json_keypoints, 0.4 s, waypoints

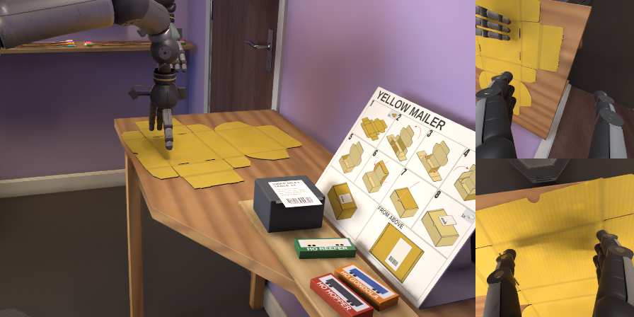R 545 62 865, -1 1 -100, 3 100 1, 126, tips 0 -75 145, 23 74 147, 0 74 147, -23 74 147. L 620 357 974, 0 -32 -95, -18 93 -32, 126, tips 0 76 145, 23 -74 147, 0 -74 147, -23 -74 147. Base. Camera 258 -1339 1386, 31 87 -38, 95 -32 5
{"right": {"points": [546.2, 60.6, 984.9, 542.8, -11.2, 864.2, 546.8, 134.8, 865.6], "thumb": [0.0, -75.2, 145.3], "index": [23.0, 73.7, 146.7], "middle": [0.0, 73.7, 146.7], "ring": [-23.0, 73.7, 146.7]}, "left": {"points": [620.2, 396.0, 1087.2, 606.9, 425.0, 950.4, 633.2, 289.1, 996.9], "thumb": [0.0, 75.7, 144.9], "index": [23.0, -74.1, 146.5], "middle": [0.0, -74.1, 146.5], "ring": [-23.0, -74.1, 146.5]}, "base": [0.0, 0.0, 0.000]}

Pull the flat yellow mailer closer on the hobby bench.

{"right": {"points": [543.2, 58.3, 958.4, 540.6, -14.3, 838.4, 545.0, 131.2, 838.5], "thumb": [0.0, -75.2, 145.2], "index": [23.0, 73.6, 146.8], "middle": [0.0, 73.6, 146.8], "ring": [-23.0, 73.6, 146.8]}, "left": {"points": [631.0, 419.7, 1061.9, 604.5, 410.0, 924.3, 669.6, 301.3, 997.0]}, "base": [0.0, -0.1, 0.000]}
